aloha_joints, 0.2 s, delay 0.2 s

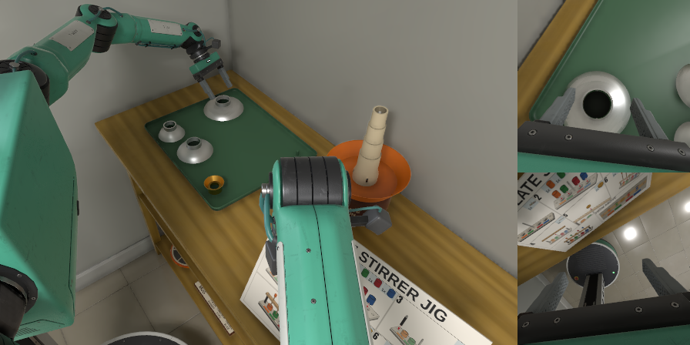R joints 98 51 -84 124 -79 98 -106, 460 -198 354, 0 0 -100, 0 -100 0, 110. L joints 69 73 -102 43 -30 68 -106, 532 741 89, 35 -46 -82, -81 -59 -1, 82. Torso joints 760. Camera 332 -462 878, 19 68 -71, 96 -29 -2
[1.203, 1.279, -1.788, 0.742, -0.528, 1.183, -1.842, 0.74, 1.712, 0.882, -1.459, 2.156, -1.373, 1.704, -1.849, 1.00, 0.760]

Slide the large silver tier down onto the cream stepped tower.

[1.106, 1.190, -1.762, 0.594, -0.456, 1.210, -1.918, 0.66, 1.713, 0.882, -1.459, 2.157, -1.373, 1.704, -1.848, 1.00, 0.760]
